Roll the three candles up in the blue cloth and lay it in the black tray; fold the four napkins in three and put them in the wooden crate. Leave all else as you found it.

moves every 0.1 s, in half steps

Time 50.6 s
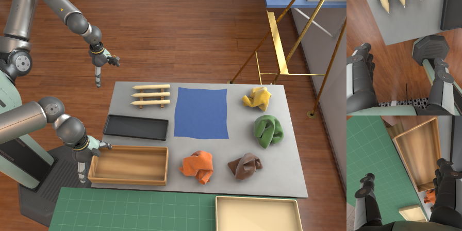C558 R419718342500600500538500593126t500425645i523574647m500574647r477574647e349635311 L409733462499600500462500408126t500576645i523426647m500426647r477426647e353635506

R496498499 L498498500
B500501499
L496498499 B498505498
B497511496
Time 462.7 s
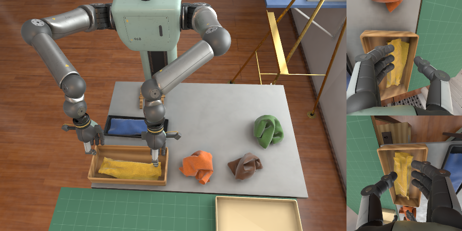C558 R410736365504598482506518598030t500476645i523523647m500523647r477523647e370652441 L473741355495594467495467406042t500530645i523471647m500471647r477471647e532654425

L489508487488500499500t500501500i500500499m500499500r500499500
L491508488488500499500t500504500i500496500m500496500r500496500
L491508486488498499500t500501500i500499500m500499500r500499500
L491508486488498501500t500504500i500496500m500496500r500496500
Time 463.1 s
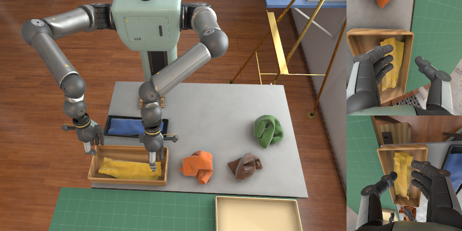C558 R410736365504598482506518598030t500476645i523523647m500523647r477523647e370652441 L470743351497591459495459409047t500533645i523468647m500468647r477468647e529656424

L491508486488500501500t500501500i500499500m500499500r500499500
L491508486490500499500t500504500i500496500m500496500r500496500
L489508487490500499500t500502500i500499500m500499500r500499500
L491512486488500499500t500505500i500496500m500496500r500496500
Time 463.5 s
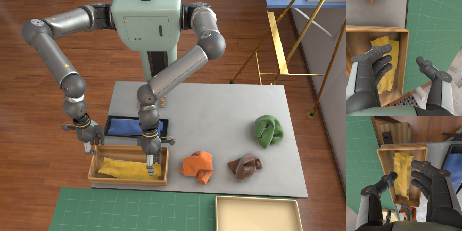C558 R410736365504598482506518598030t500476645i523523647m500523647r477523647e370652441 L468745348497588452495452412052t500535645i523466647m500466646r477466647e527658424

L495518484488500501500t500502500i500499500m500499500r500499500
L495522482490500501500t500504500i500496500m500496500r500496500
L495524482490500501500t500501500i500499500m500499500r500499500
L495526486490500501500t500505500i500496500m500496500r500496500
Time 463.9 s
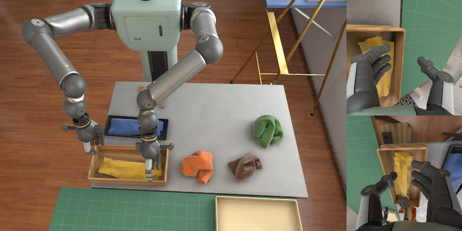C558 R410736365504598482506518598030t500476645i523523647m500523647r477523647e370652441 L466750343497584445495445416057t500538645i523463647m500463646r477463647e526662422

L498526492492500500500t500507500i500493500m500493500r500493500
L500524498t500510500i500490500m500490500r500490500
L502524502t500512500i500489500m500489500r500489500
L502520504t500512500i500488500m500489500r500488500
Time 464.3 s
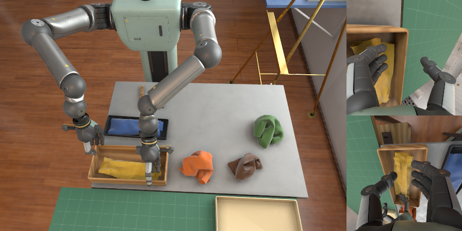C558 R410736365504598482506518598030t500476645i523523647m500523647r477523647e370652441 L466756342497582443495443418072t500545645i523456647m500456647r477456647e525666421

L500512502t500513500i500488500m500488500r500488500
L500506502
hold
hold
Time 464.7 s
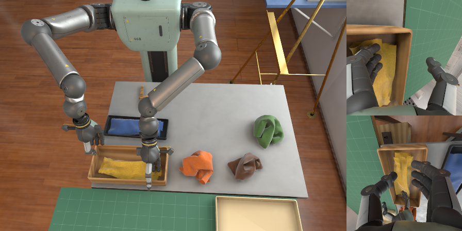C558 R410736365504598482506518598030t500476645i523523647m500523647r477523647e370652441 L466758342497582443495443418098t500558646i523443647m500443647r477443647e525667421

hold
hold
L502500502
hold
L502500504
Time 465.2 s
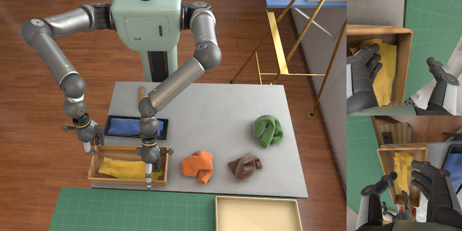C558 R410736365504598482506518598030t500476645i523523647m500523647r477523647e370652441 L466759342497582443495443418099t500559646i523443647m500442647r477442647e525667421

L502500504
L502500502
hold
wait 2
L500498500
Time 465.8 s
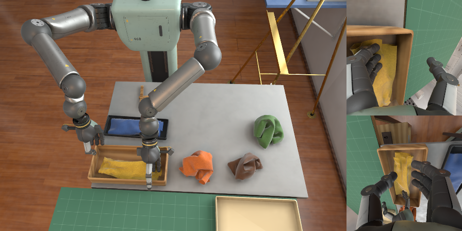C558 R410736365504598482506518598030t500476645i523523647m500523647r477523647e370652441 L466759342497582443495443418099t500559646i523442647m500442647r477442647e525667421

L500500496
L502500492
L501500490
L500500492
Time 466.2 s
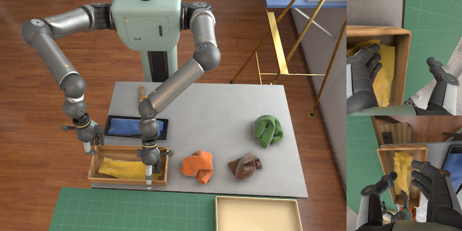C558 R410736365504598482506518598030t500476645i523523647m500523647r477523647e370652441 L466759340497582443495443418099t500559646i523442647m500442647r477442647e524668421

L500500492
L500500492
L501502490
L501502490
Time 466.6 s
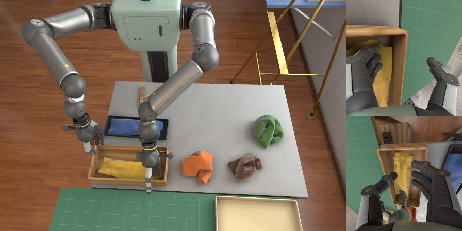C558 R410736365504598482506518598030t500476645i523523647m500523647r477523647e370652441 L466760338497582443495443418099t500559646i523442647m500442647r477442647e523669420

L502502492
L502500492
L502500492
L501502490
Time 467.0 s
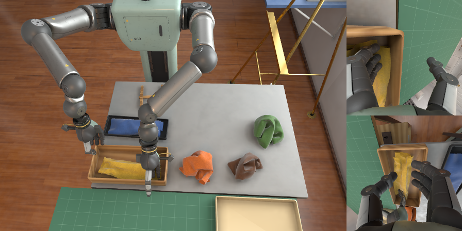C558 R410736365504598482506518598030t500476645i523523647m500523647r477523647e370652441 L466760336497582443495443418099t500559646i523442647m500442647r477442647e521670420

L499500490
L500500494
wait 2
Lr500499500
Lt500499500i500501500m500501500r500500499
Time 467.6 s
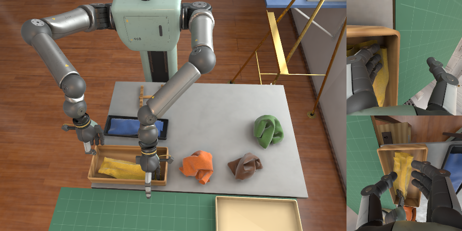C558 R410736365504598482506518598030t500476645i523523647m500523647r477523647e370652441 L465761334497582443495443418099t500559646i523442647m500442647r477443647e520671420

L502492502500500500500t500497500r500501500
L502482504t500493500i500502500m500503500r500502500
L502470508502500500500t500498499r500503500
L503464512504500500500t500499500i500501500m500501500r500502500
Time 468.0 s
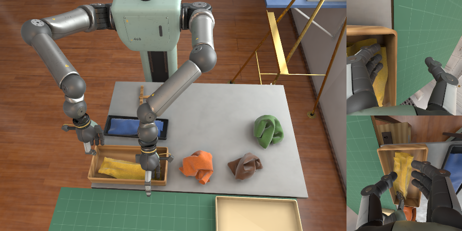C558 R410736365504598482506517598030t500476645i523523647m500523647r477523647e370652441 L466758334497583444495444417093t500555645i523444647m500444647r477444647e521669420

L505462516506500500500t500495500i500503500m500504500r500504500
L509466520508500500500t500500499i500502500m500503500r500503500
L511470525510500499500t500498500i500504500m500505500r500505500
L514476529512500499500t500498500i500505500m500505500r500505500
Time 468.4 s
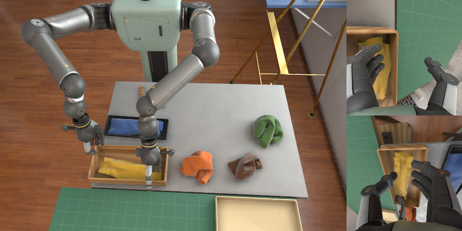C558 R410736365504598482506518598030t500476645i523523647m500523647r477523647e370652441 L467750339497586450495449414088t500554645i523447647m500449647r477449647e523664422

L516476529512500499500m500505500r500505500
L514478529512500499500t500496500i500505500m500505500r500505500
L516476529514500499500t500493500i500504500m500505500r500505500
L516478531514498499500t500490500i500505500m500505500r500505500
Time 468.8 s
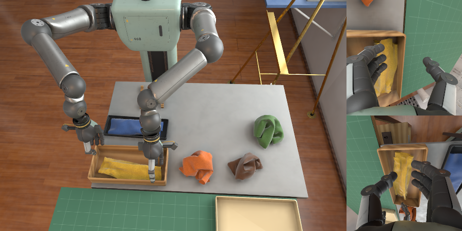C558 R410736365504598482506518598030t500476645i523523647m500523647r477523647e370652441 L471745345498591458494458409077t500549645i523452647m500454647r477455646e526660423

L514478531512498499500t500490500i500504500m500505500r500505500
L516478531512500501500t500492500i500506500m500505500r500505500
L520476535512502507500t500494500m500505500r500505500
L524476537513504515500i500506500m500505500r500505500
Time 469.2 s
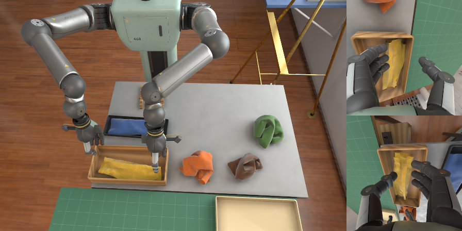C558 R410736365504598482506518598030t500476645i523523647m500523647r477523647e370652441 L474740352494594466495466406062t500540645i523458647m500460647r477460646e531657424

L528476538513506523500t500496500i500505500m500505500r500505500
L530476540516508527500t500495500i500506500m500505500r500505500
L530476542516510529500t500495500i500505500m500505500r500505500e585506521
L528476540514508527500t500495500i500505500m500505500r500505500
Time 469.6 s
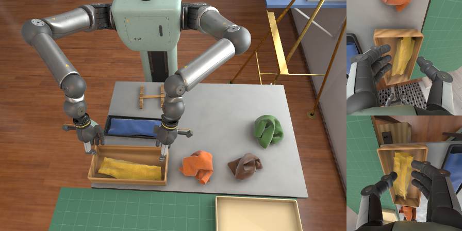C558 R411736365504598482506518598030t500476645i523523647m500523647r477523647e370652441 L480735361474594477495475403052t500536645i523464647m500466647r477466647e550656428

L526476539511508525500t500495500i500505500m500505500r500505500
L522480535511508523500t500495500i500505500m500505500r500505500
L518486527509506520500i500505500m500504500
L511488519507504514500t500495499i500503500
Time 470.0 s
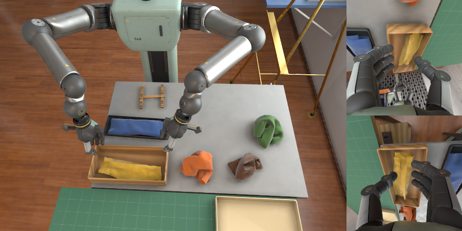C558 R411736365504598482506518598030t500476645i523523647m500523647r477523647e370652441 L484731367459590485494481402042t500531645i523470647m500471647r477471647e564659434

L507492512t500498500
L500498506502500502500i500502500
hold
L500498502
L500498502i500501500m500501500r500501500
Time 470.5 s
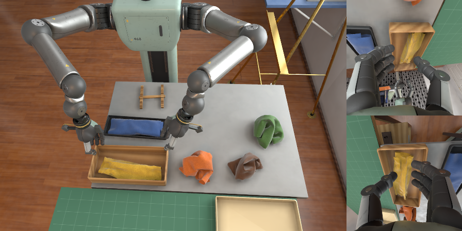C558 R410736365504598482506518598030t500476645i523523647m500523647r477523647e370652441 L484731368457589487494482402040t500529645i523472647m500471647r477471647e566660434

L496504498500500496500
L490512493500498492500t500498500i500502500m500502500r500502500
L483520489499498486500t500497500m500501500r500501500
L479526485501496482500t500493498i500504499m500503499r500503499
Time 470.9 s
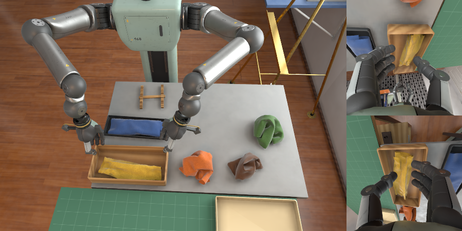C558 R411736365504598482506518598030t500476645i523523647m500523647r477523647e370652441 L483733366462592486494483402038t500528645i523473647m500473647r477473647e561659432

L475530481501496478500t500497500i500503500m500503500r500503500
L473532478499496476500t500497499m500501500r500501500
L473534478499496476500t500493498i500504499m500504499r500503499
L473534478501496476500t500498500i500503500m500502500r500502500
